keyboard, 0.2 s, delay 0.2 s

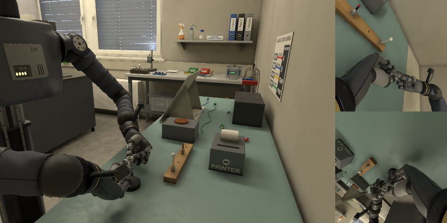R -108 313 494, 18 0 98, 22 98 -4, 4, tips 14 38 124, 24 57 126, 7 58 125, -9 40 61, -21 39 55. L -97 315 558, -19 -1 -98, -83 -52 17, 4, tips 15 -36 124, 24 -53 125, 6 -56 125, -10 -43 56, -22 -42 51. Camera 1244, 1 29 96, 100 -2 0

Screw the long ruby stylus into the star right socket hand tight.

R> d1 i3 j20 x4 ring 0 0 -2 little 0 1 -1 L> x4
